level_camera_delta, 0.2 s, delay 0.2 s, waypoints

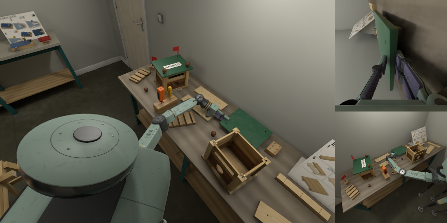R 429 911 700, 80 31 -51, -20 95 25, 20. Base. Camera 957, 0 76 65, 100 0 0

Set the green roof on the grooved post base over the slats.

R500487500490500492480 B501500500
